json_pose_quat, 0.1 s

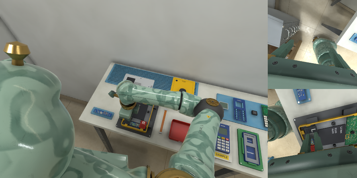R 395 -88 53, -1 0 -100, 98 -18 -1, 12. L 388 323 132, 0 0 -100, 0 -100 0, 110. Base. Camera 64 -167 751, 58 9 -81, 14 -99 -1
{"right": {"position": [0.395, -0.088, 0.053], "rotation": [0.004, -0.767, -0.641, 0.005], "gripper": 0.012}, "left": {"position": [0.388, 0.323, 0.132], "rotation": [0.001, -1.000, 0.000, 0.000], "gripper": 0.110}, "base": [0.000, 0.000, 0.000]}

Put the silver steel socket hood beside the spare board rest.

{"right": {"position": [0.432, -0.052, 0.051], "rotation": [0.003, -0.768, -0.641, 0.003], "gripper": 0.000}}
